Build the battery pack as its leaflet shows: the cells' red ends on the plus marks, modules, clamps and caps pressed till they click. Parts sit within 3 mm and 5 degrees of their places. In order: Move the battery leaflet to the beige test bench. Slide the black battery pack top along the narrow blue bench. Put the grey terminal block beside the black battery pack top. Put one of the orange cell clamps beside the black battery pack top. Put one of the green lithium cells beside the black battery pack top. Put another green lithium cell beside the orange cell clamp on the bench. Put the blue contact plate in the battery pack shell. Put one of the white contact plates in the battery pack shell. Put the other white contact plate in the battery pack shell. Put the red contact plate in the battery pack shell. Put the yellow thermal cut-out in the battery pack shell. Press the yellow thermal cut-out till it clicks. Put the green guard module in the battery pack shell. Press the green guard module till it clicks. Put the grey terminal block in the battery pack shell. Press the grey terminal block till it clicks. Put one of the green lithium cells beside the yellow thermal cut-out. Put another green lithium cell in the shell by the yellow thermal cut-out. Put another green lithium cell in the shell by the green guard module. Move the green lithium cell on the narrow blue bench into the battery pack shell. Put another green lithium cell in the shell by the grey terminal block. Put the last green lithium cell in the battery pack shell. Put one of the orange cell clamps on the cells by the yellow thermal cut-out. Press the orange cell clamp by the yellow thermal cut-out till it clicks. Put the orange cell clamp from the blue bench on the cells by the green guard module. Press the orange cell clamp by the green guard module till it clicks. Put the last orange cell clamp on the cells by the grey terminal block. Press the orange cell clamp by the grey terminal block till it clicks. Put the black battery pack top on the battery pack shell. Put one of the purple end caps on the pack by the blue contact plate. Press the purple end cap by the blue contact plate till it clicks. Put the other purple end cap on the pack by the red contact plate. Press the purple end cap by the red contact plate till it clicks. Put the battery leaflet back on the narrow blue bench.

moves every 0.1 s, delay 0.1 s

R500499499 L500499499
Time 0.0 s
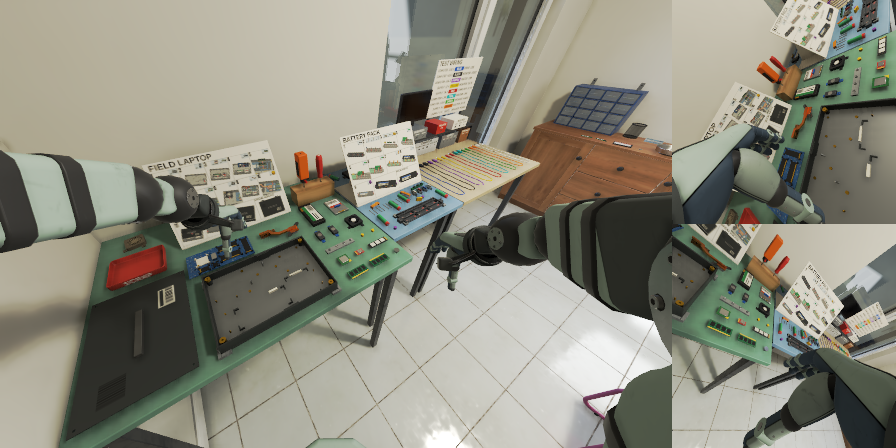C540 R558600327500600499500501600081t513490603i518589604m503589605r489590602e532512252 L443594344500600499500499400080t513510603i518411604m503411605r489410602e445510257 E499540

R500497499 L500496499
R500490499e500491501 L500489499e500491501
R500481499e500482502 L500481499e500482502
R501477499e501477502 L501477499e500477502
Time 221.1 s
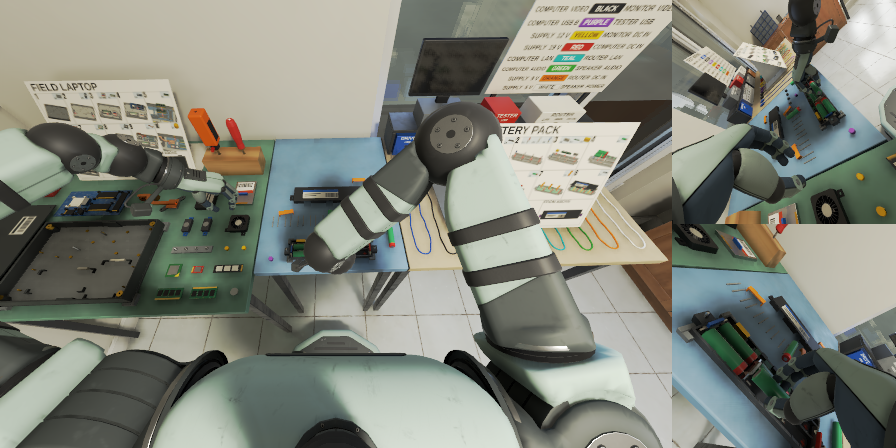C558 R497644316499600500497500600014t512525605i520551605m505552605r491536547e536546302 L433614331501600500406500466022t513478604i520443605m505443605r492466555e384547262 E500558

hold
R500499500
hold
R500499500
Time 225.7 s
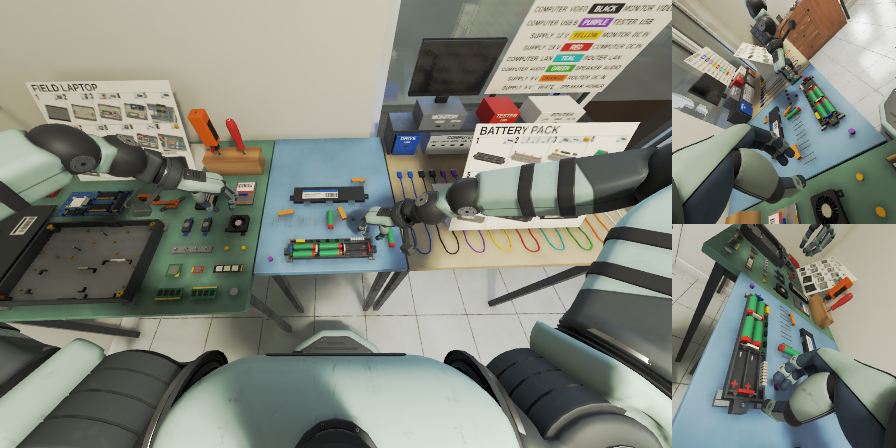C558 R528640326497600497412499548023t513521605i520557605m505556605r492534555e598546288 L432614331501600500406500466022t513478604i520443605m505443605r492466555e383548262 E500558

R533502509501467498500
R524506506501475498500
R512511502500488499500
R503511499
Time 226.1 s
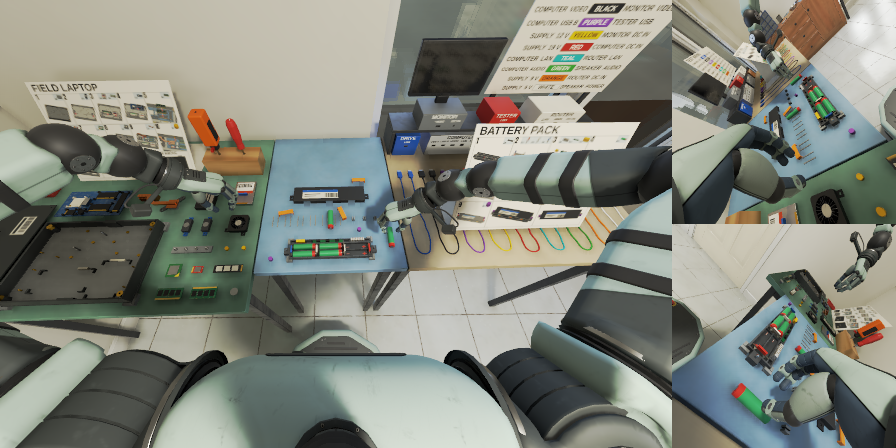C558 R541641330499600498400500505023t513521605i520557605m505556605r492534555e598547288 L432614331501600500406500466022t513478604i520443605m505443605r492466555e383548262 E500558

R501505499500500500500
hold
hold
R500500499
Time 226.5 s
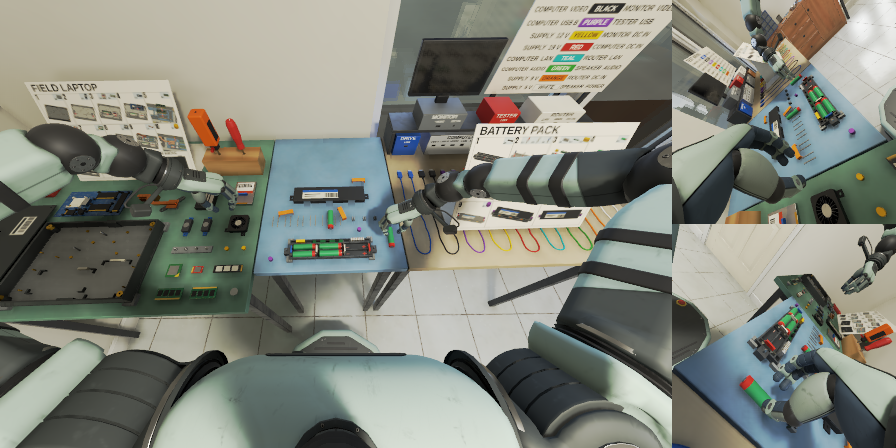C558 R542644330500600498400500502023t513521605i520557605m505556605r492534555e597548290 L432614331501600500406500466022t513478604i520443605m505443605r492466555e383548262 E500558

hold
hold
R499500499
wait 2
R501500498
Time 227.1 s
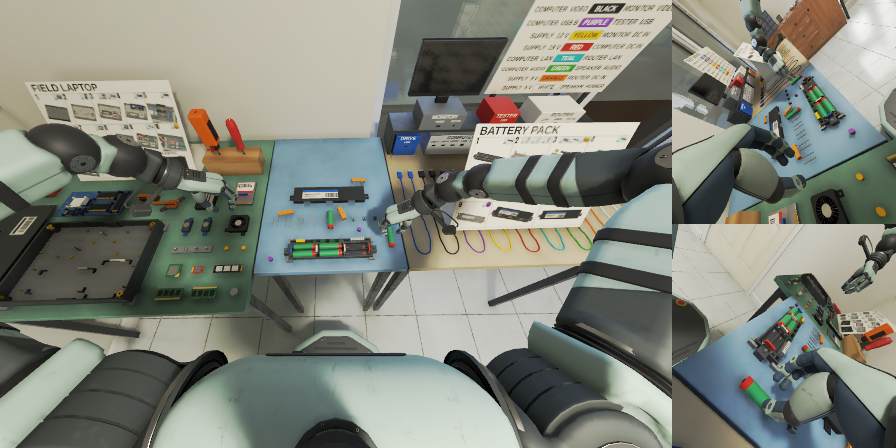C558 R542644330500600498400500502023t513521605i520557605m505556605r492534555e597548290 L432614331501600500406500466022t513478604i520443605m505443605r492466555e383548262 E500558

R501505498501499500500t500498500i500502500m500503500
R502510498
R501512498
R501511499501500500500
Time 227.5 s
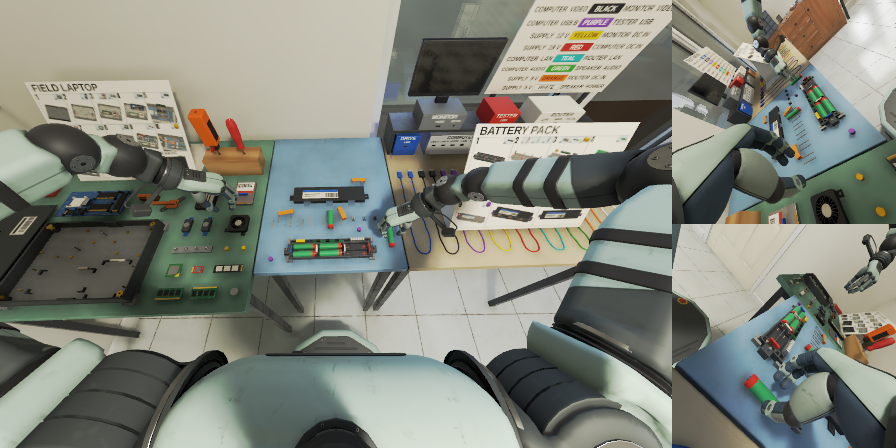C558 R542647330500600499400500501026t512520605i520558605m505559605r492534555e597550291 L432614331501600500406500466022t513478604i520443605m505443605r492466555e383548262 E500558

R501511499
R501510499
R500506499
hold
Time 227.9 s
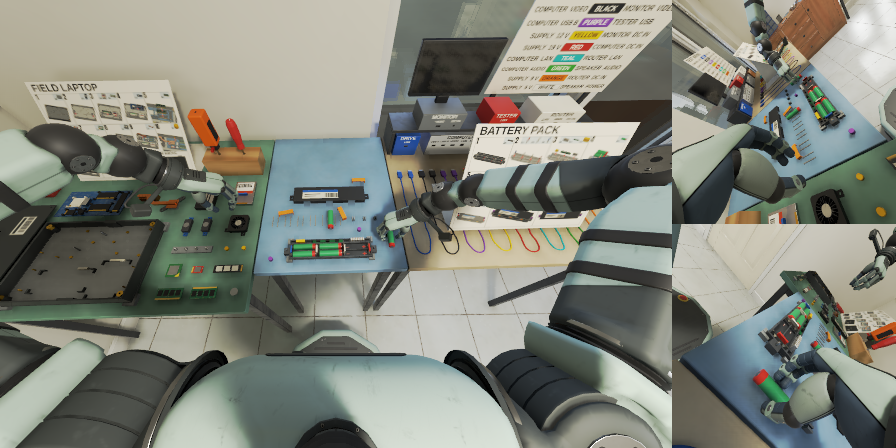C558 R542652330500600499400500501027t512519605i520559605m505559605r492534555e597552292 L432614331501600500406500466022t513478604i520443605m505443605r492466555e383547262 E500558

R500500499
hold
Rt500504500i500499500m500498500
Rt500507500i500496500m500495500
Rm500495500
Rt500506499i500496500m500495499
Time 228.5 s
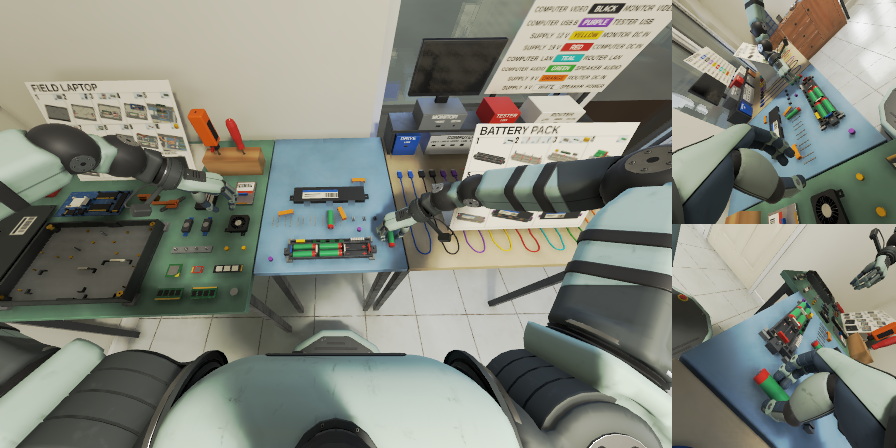C558 R542652330500600499400500501022t513523605i520558605m505557605r492534555e596553293 L432614331501600500406500466022t513478604i520443605m505443605r492466555e383547262 E500558

Rt500506499i500495500m500495499
Rt500501500m500499500
Rt500503499i499500500
Rt501508498i499499499m500497499r500500499
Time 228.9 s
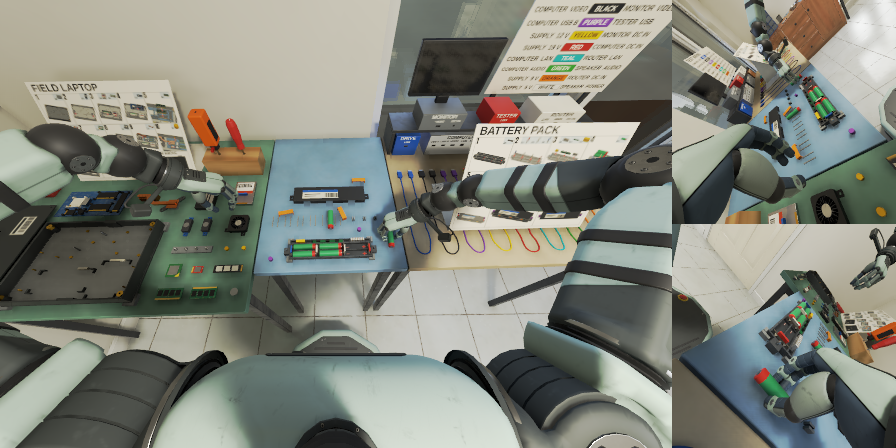C558 R542652330500600499400500501015t512526605i521553606m505553605r492534555e596553293 L432614331501600500406500466022t513478604i520443605m505443605r492466555e383548262 E500558

Rt501512496i499497498m500495498r500500497
Rt501510497i499495499
Rt501510497m500494498
Ri499494499r500500498
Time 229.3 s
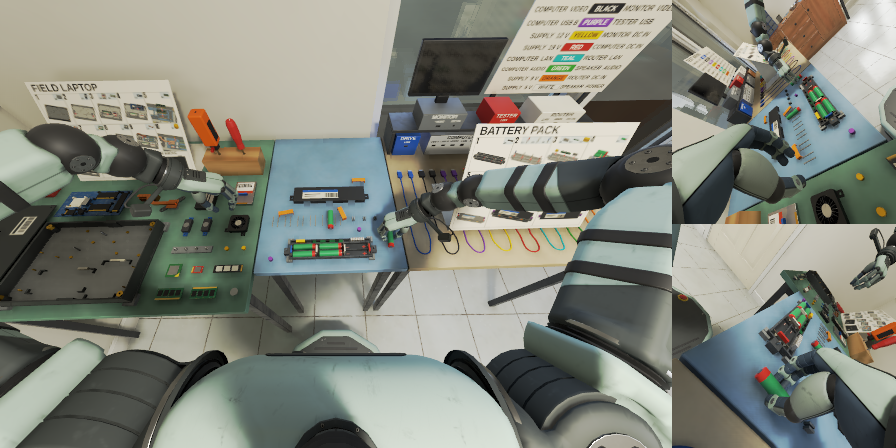C558 R542652330500600499400500501014t513528604i520554605m505554605r492534553e596553293 L432614331501600500406500466022t513478604i520443605m505443605r492466555e383548262 E500558

Rr500500498
Rr500500498
R501498499
R500488499500499501500t500509497r500500498
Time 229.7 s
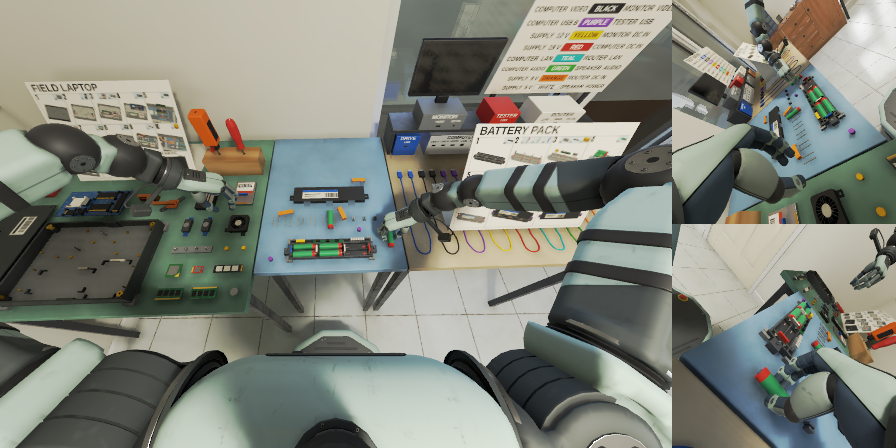C558 R542652330500600499400500501014t513528604i520554606m505553606r492534550e596553293 L432614331501600500406500466022t513478604i520443605m505443605r492466555e383547262 E500558

R498477498501496500500e502490494
R492475496503485500500e493485498
R485480493506474499500i500496498r500501498e480484507
R481489493507467498500
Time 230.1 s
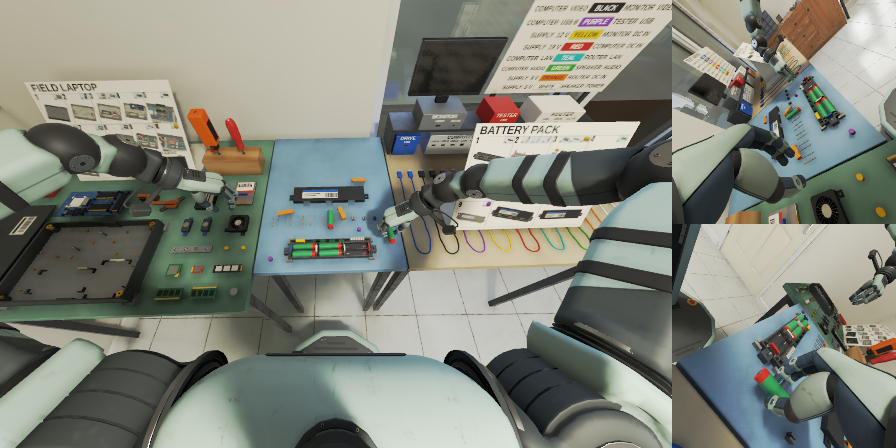C558 R540644329499600502401500487014t512527604i520553605m505553605r492534549e596548291 L432613331500600500406500466022t513478604i520443605m505443605r492466555e383547262 E500558

R479495493507465497500
R479499492507465496500
R479499492508464496500
R480499491508465495500
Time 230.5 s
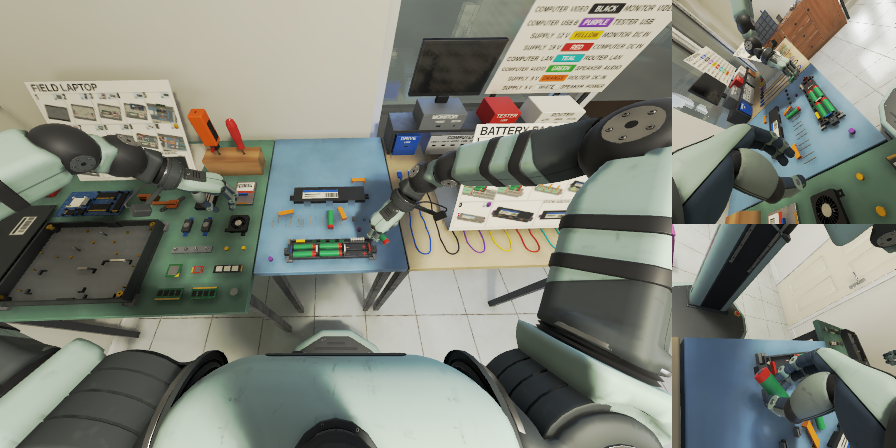C558 R531642326500599513420508441014t512527604i520554605m505553605r492535547e582542296 L432614331501600499406500466022t513478604i520443605m505443605r492466555e384547262 E500558

R481499492507465493500
R480499492507466492500
R479499492508466492500e446489498
R480499492508466491500e445491493
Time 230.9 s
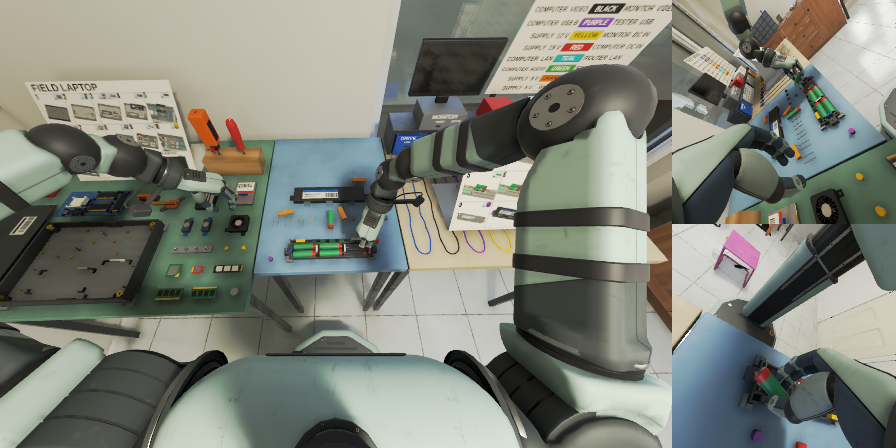C558 R522642324500597524460522411014t512527604i520554605m505553605r492535547e561536299 L432614330501600500406500466022t513478604i520443605m505443605r492466555e384547262 E500558

R482500492507468490500e446493489
R488505494505478493500
R494510497503489496500
R500508499
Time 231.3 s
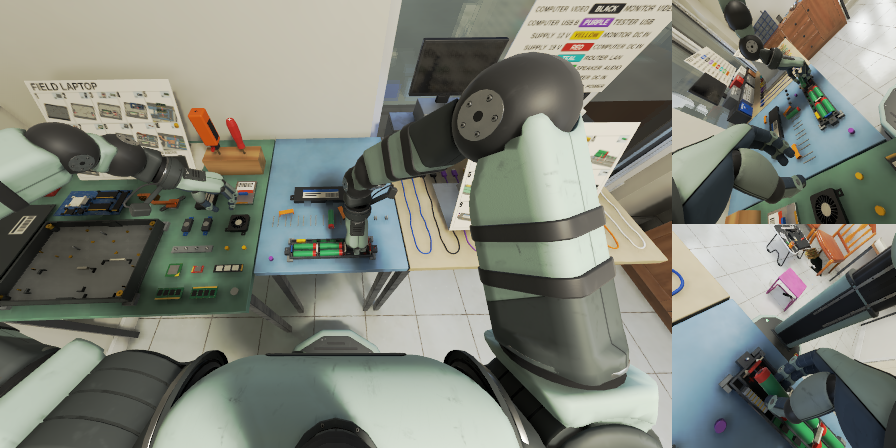C558 R516643322500595532500532405014t512527604i520554605m505553605r492535547e541533296 L433613331501600500406501466022t513478604i520443605m505443605r492466555e384547263 E500558

R501503499
hold
hold
hold
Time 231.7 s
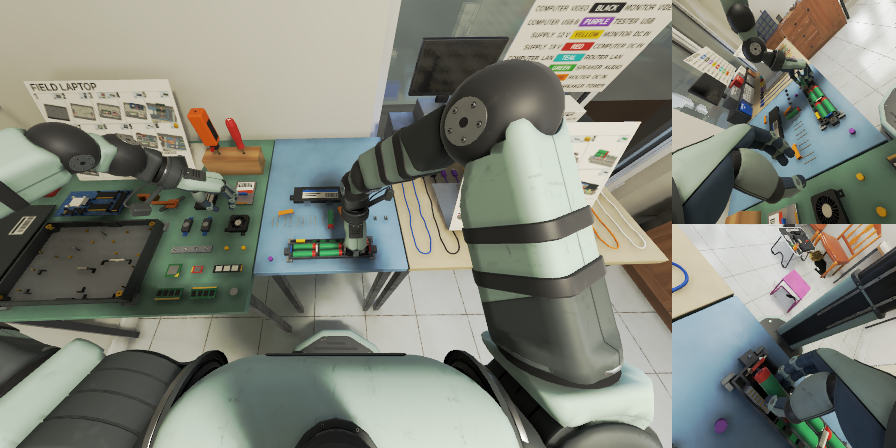C558 R515645322501594533501533406014t512527604i520554605m505553605r492535547e538534296 L432613331501600500406500466022t513478604i520443605m505443605r492466555e384547262 E500558

hold
hold
R502499499
hold
hold
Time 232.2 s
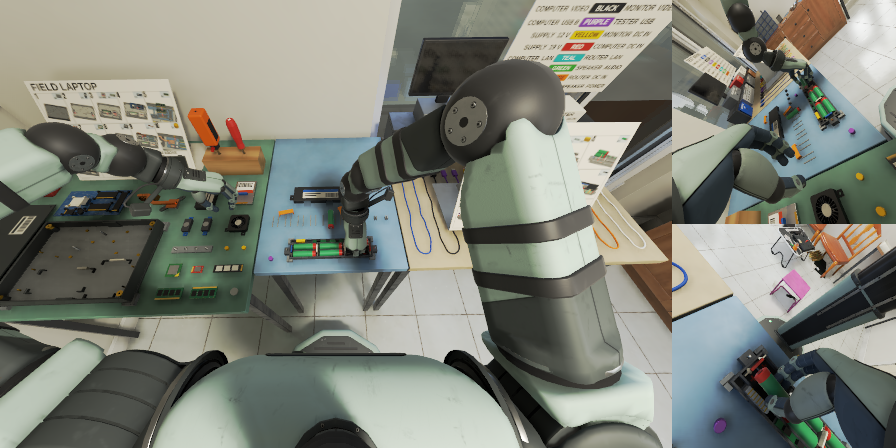C558 R516645321501594533501533406014t512527604i520554605m505553605r492535547e538534296 L432613331501600500406500466022t513478604i520443605m505443605r492466555e384547262 E500558

hold
R502500500500498503500
R503501500500496506500
R503506500501497505500
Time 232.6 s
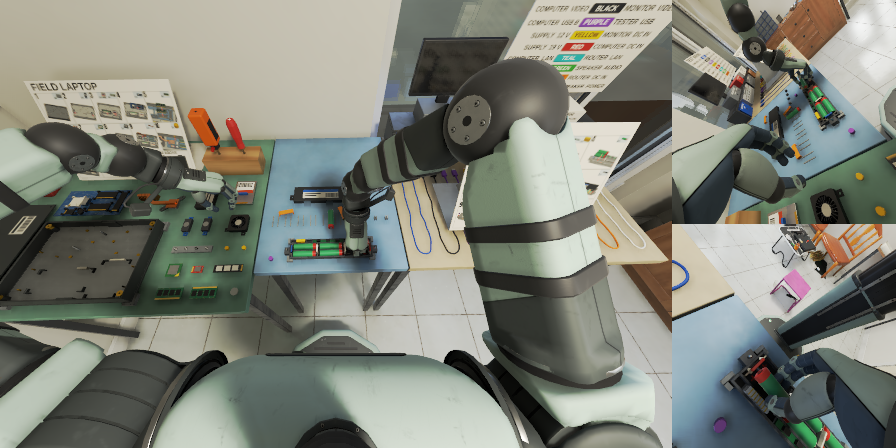C558 R516645322498594533502533406014t512527604i520554605m505553605r492535547e539534296 L433614331501600500406501466022t513478604i520443605m505443605r492466555e384547262 E500558

R502509500
R501507499
R500502499t501510497m499494497r500501500
hold
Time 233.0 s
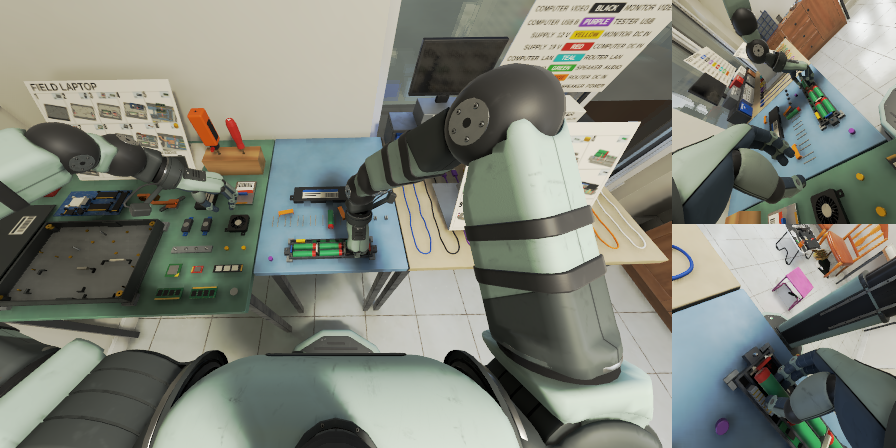C558 R516648322494594534503534406014t513527604i520554605m505553605r492535547e540535297 L432614331501600500406500466022t513478604i520443605m505443605r492466555e384547262 E500558

hold
Rt501507498i500497500m500496498
Rt500502500i500499500m500499500
Rt500499500i500501500m500501500
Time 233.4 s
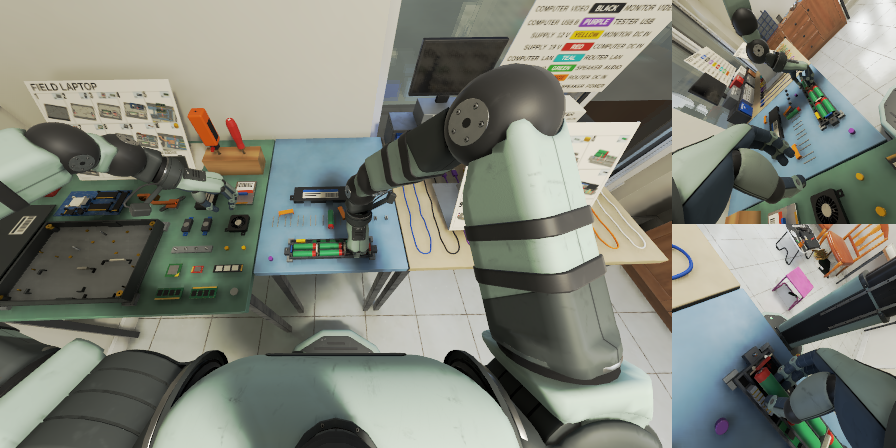C558 R516648322494594534503534406014t513527604i520554605m505553605r492536547e540535297 L432613331501600500406500466022t513478604i520443605m505443605r492466555e384547262 E500558

hold
Ri500501500m500501500
Rt500499500i500502500m500501500
Ri500503500m500502500
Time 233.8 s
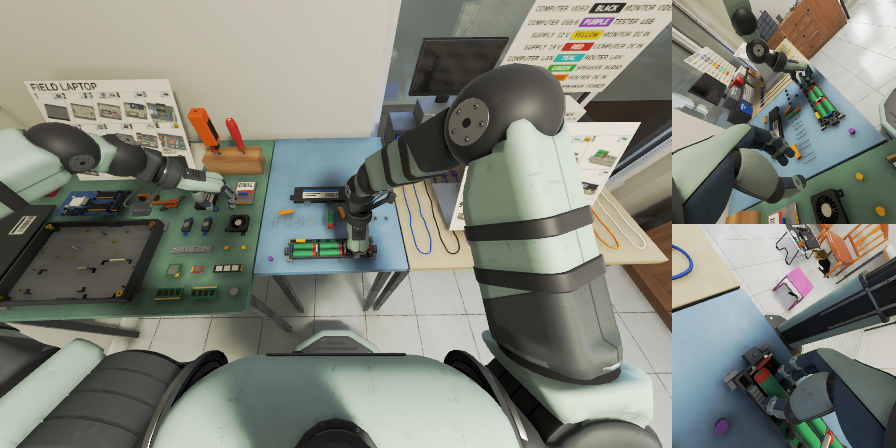C558 R516648322494594534503534406017t513525605i520554605m505555605r492536547e540535297 L432614331501600500406500466022t513478604i520443605m505443605r492466555e384547262 E500558

Rt500498500i500503500
Rt500499500i500503500
Rt500498500i500501500r500499503
Rr500498505
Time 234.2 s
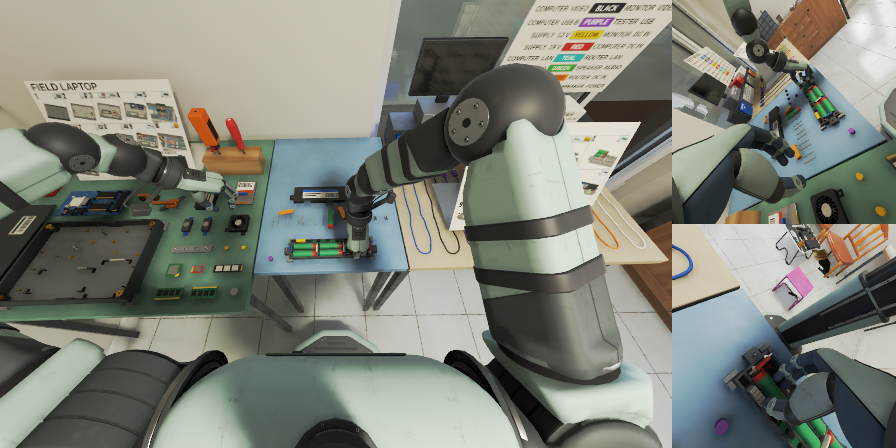C558 R516648322494594534503534406021t512524605i520558605m505556605r492536547e540535297 L432613331501600500406500466022t513478604i520443605m505443605r492466555e384547262 E500558

Ri500499501m501500500r500498506
Rr500499505
hold
Rr500500502
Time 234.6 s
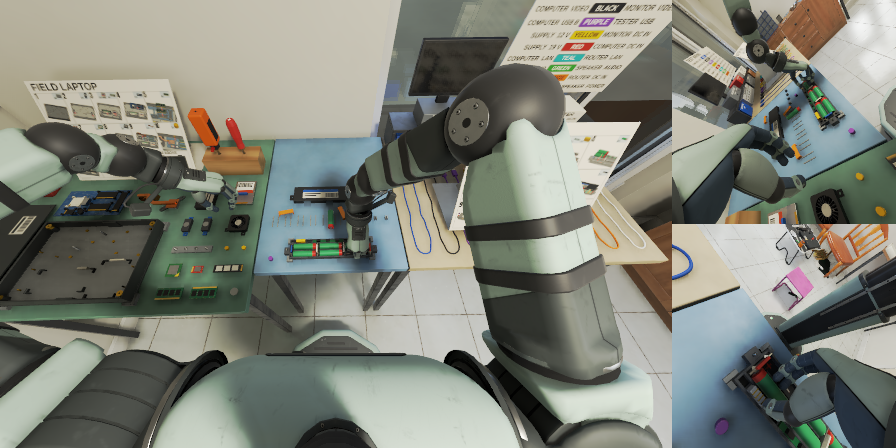C558 R516648322494594534503534406022t512523605i520557606m505556605r492534554e540535297 L432613331501600500406500466022t513478604i520443605m505443605r492466555e384547262 E500558

R501498499
R501489499500501500500
R499481500499503501500
R495479505499512503500
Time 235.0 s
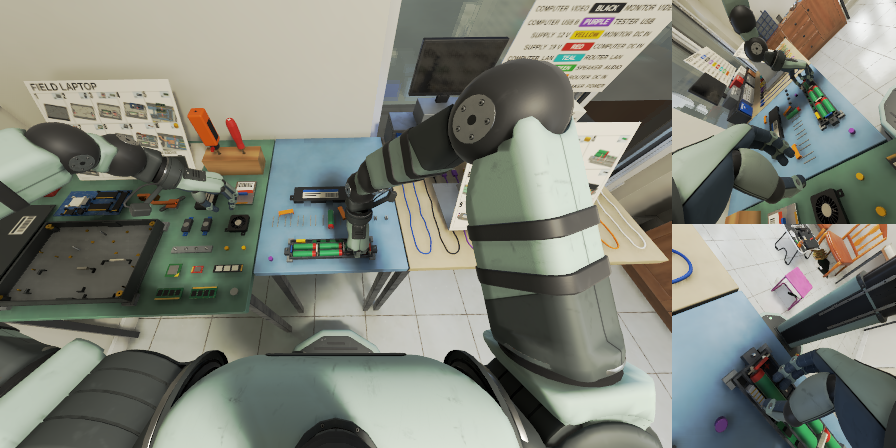C558 R516645322495594534502534406022t512522605i520557606m506556605r492534555e540534297 L432614331501600500406500466022t513478604i520443605m505443605r492466555e384547262 E500558

R491484510498523505500
R488491514497529507500
R488497515497531507500
R487499516496532506500
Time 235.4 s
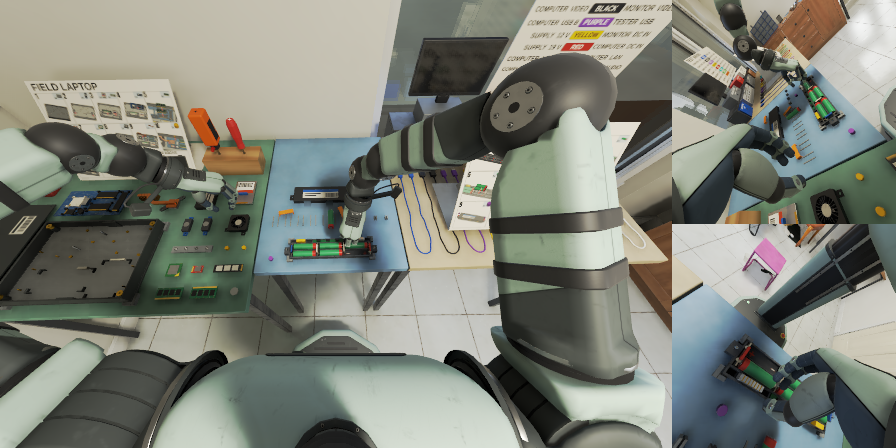C558 R512639327498595531469529410022t512522605i520557606m506556605r492534555e549534298 L432613331501600500406500466022t513478604i520443605m505443605r492466555e384547262 E500558

R487499515495532506500
R487499515495531507500
R487500515494531507500e521522510
R487500516493531506500e518523510
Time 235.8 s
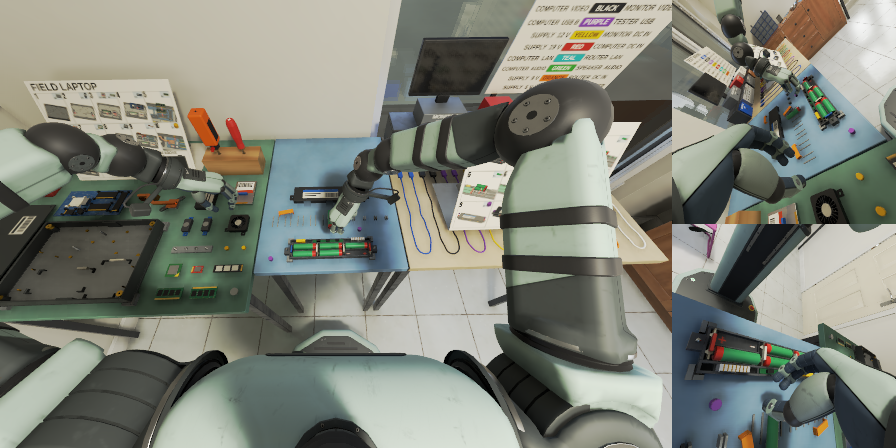C558 R506639333503597524429519432022t512522605i520557606m506556605r492534555e558540302 L432614331501600500406500466022t513478604i520443605m505443605r492466555e384547262 E500558

R488500516492531506500
R488499516491530506500
R488500515490530505500
R488501515490529505500
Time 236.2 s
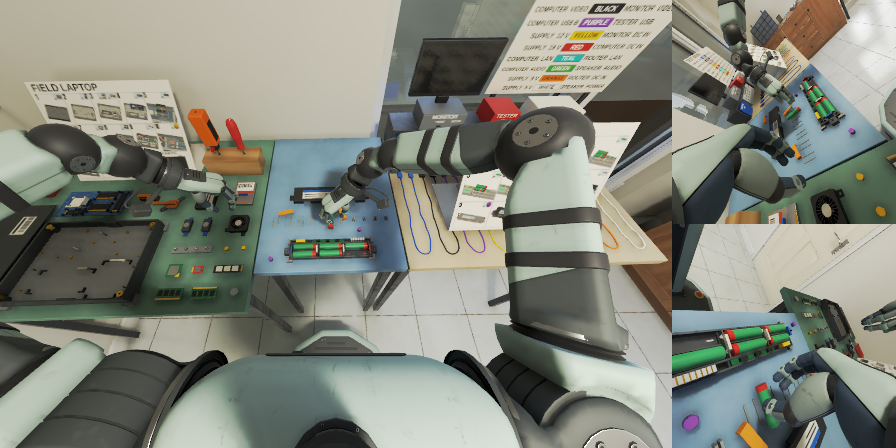C558 R500640340503600510405506469022t512522605i520557606m506556605r492534555e564549305 L432614330501600500406500466022t513478604i520443605m505443605r492466555e384547262 E500558

R490504513491526505500
R494508508495515503500
R498511502
R500508499500501500500
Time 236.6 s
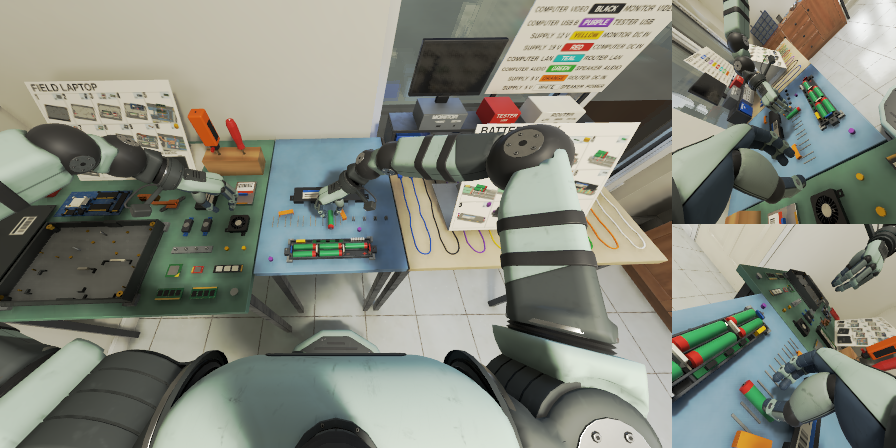C558 R496642345499600499400499498022t512522605i520557606m506556605r492534555e566556307 L432614330501600500406500466022t513478604i520443605m505443605r492466555e384548262 E500558

hold
hold
hold
R502505500501499500500t500499500i500501500m500501500
R502511500t500497500i500502500m500503500
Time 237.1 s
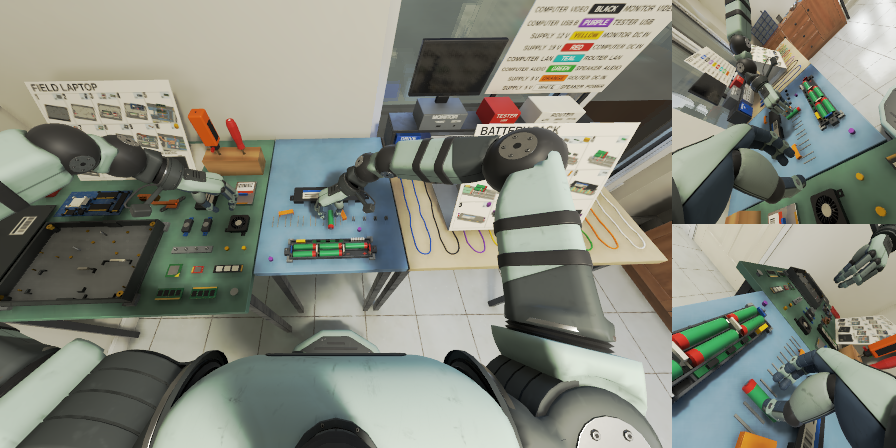C558 R496644345499600498400499498022t512522605i520557606m506556605r492534555e566558307 L432614330501600500406500466022t513478604i520443605m505443605r492466555e384548262 E500558

R501513499
R501512499501500500500
R501511499
R501510499
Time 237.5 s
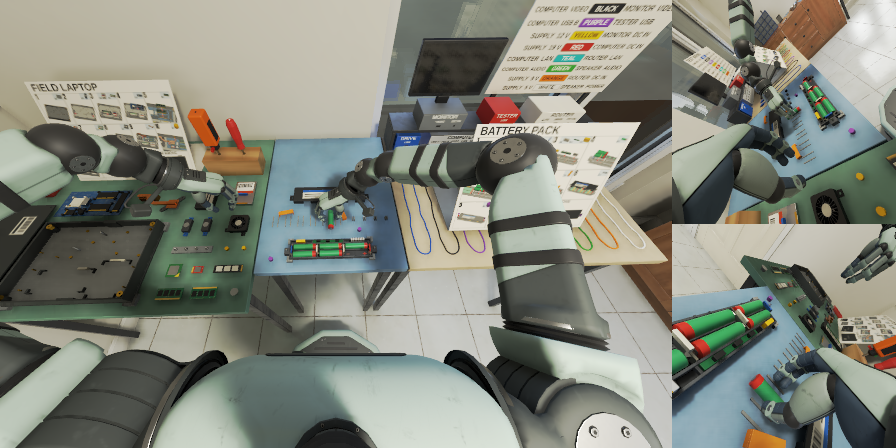C558 R497649345499600499400499498026t512520605i520559606m506559605r492534555e565561308 L432614330501600500406500466022t513478604i520443605m505443605r492466555e384547262 E500558

R501506499
hold
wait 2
Rt500505500i500495500m500496500
Rt500506500i500494500m500495500
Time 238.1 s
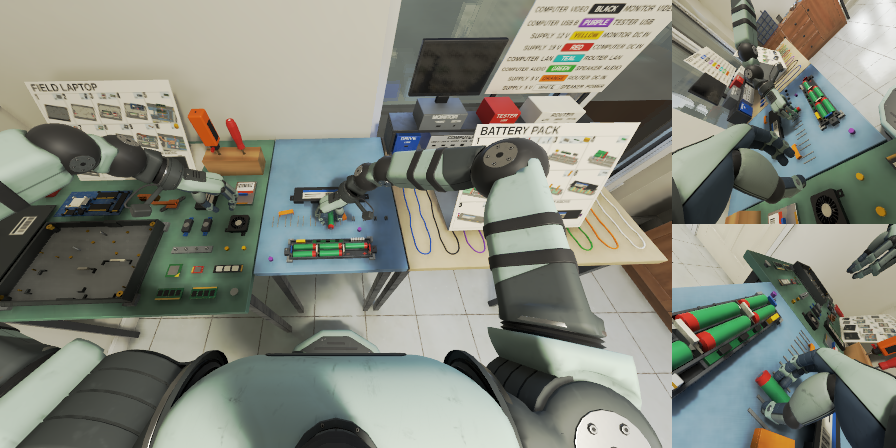C558 R497652345499600500400499498027t512520605i520559606m506559605r492534555e564563308 L432614330501600500406500466022t513478604i520443605m505443605r492466555e384547262 E500558

Rt500506500i500493500m500495500
Rt500505500i500493500m500495500
Rt500501500i500498500m500495500
Rt500500499m500495500
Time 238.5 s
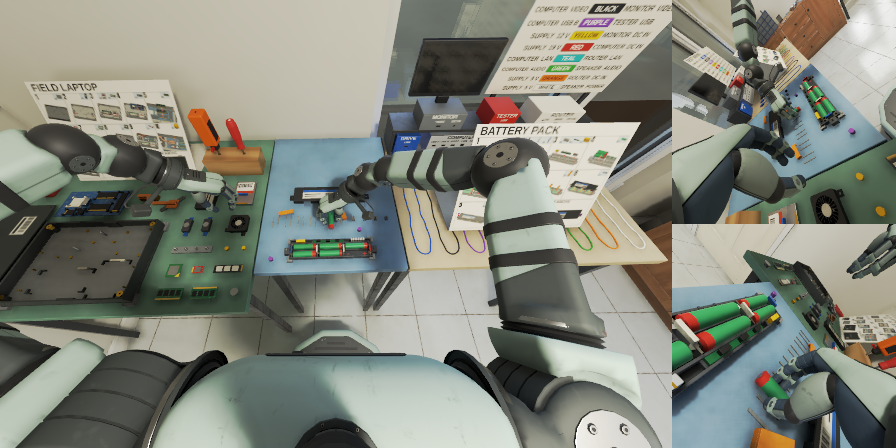C558 R497652345499600500400499498016t512525605i520552606m506554605r492534555e564562308 L432614330501600500406500466022t513478604i520443605m505443605r492466555e384547262 E500558

R501500499t501505498i499495498m500499499
Rt501511497i499493498m499498498r500500499
Rt501514497i499492498m499497498r500500497
Rt501513497i499493498
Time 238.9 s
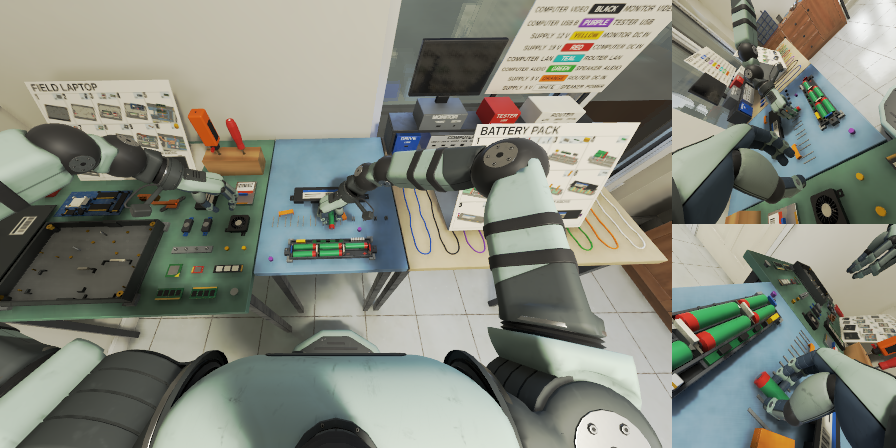C558 R497652345499600500400499498014t512524604i520551606m506552605r492534555e564563308 L432614330501600500406500466022t513478604i520443605m505443605r492466555e384547262 E500558

Rt501512497
Rm500496498r500500498
R501494499r500500498
R501483498500499500500
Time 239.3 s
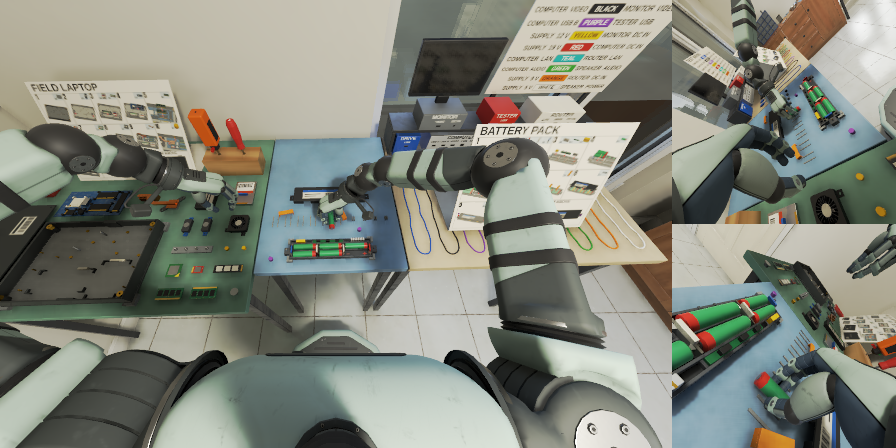C558 R497652345499600500400499498014t512525605i521551606m505552605r492534552e564563308 L432614330501600500406500466022t513478604i520443605m505443605r492466555e384547262 E500558

R504475493501492500500t502511497r500500498
R510476485503480500500
R515483480504470500500
R516492478504466499500r500501498e495488497
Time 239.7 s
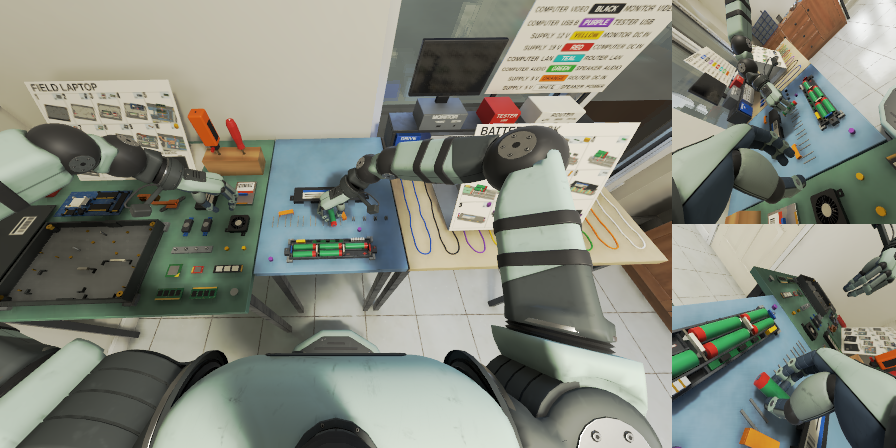C558 R498644342499600502401500484014t512525605i521550606m505552605r492534549e566556307 L432614330501600500406500466022t513478604i520443605m505443605r492466555e384547262 E500558

R516497476504465498500e490489498
R517499476505465497500e485486497
R517498477505465496500
R517499476505465496500r500501499
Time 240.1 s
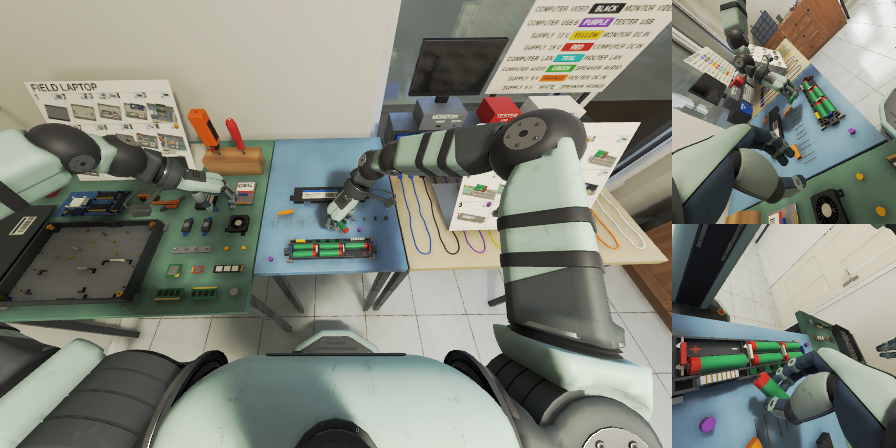C558 R505642333499600508421505439014t512525605i521550606m505552605r492535548e562549305 L432614330501600500406500466022t513478604i520443605m505443605r492466555e384547262 E500558

R516499476505465495500
R516499476504465495500
R516498477504465494500
R517499477505466493500
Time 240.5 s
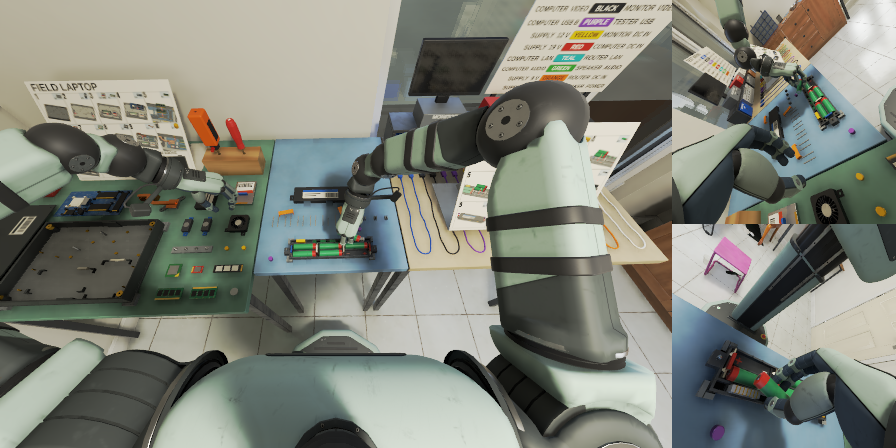C558 R511642324500599515462514409014t512525605i521550606m505552605r492536547e551540301 L432614330501600500406500466022t513478604i520443605m505443605r492466555e384547262 E500558

R514503481504473494500
R508509488502484497500e482499496
R503510495501493499500e493506502
hold
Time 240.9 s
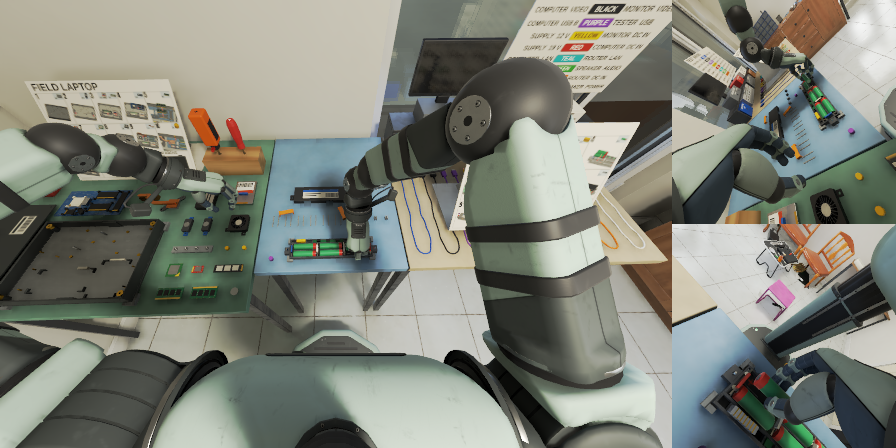C558 R517643317500598521501521402014t512525605i521550606m505552605r492536547e539534297 L433614331501600500406501466022t513478604i520443605m505443605r492466555e384547263 E500558

hold
hold
hold
R501500499500505500500
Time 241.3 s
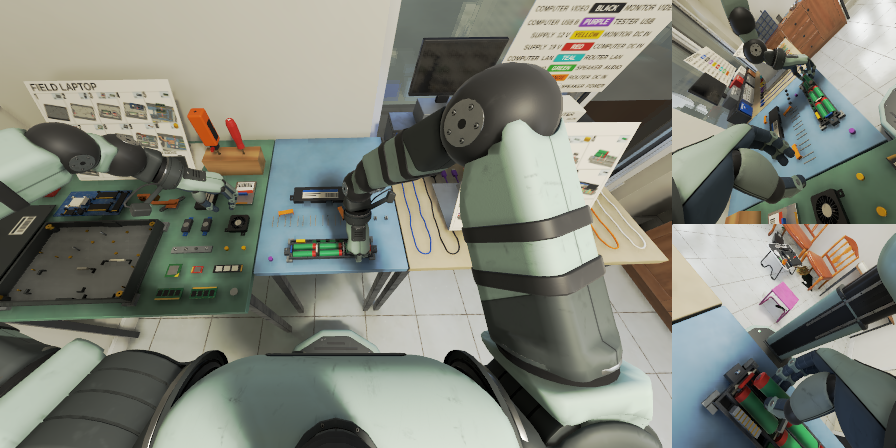C558 R517645316500598521502521402014t512525605i521550606m505552605r492536547e539535297 L432614331501600500406500466022t513478604i520443605m505443605r492466555e384547262 E500558

R501502499500509501500
R501504499500507501500t503512497i498493498
R501506498
R500506499
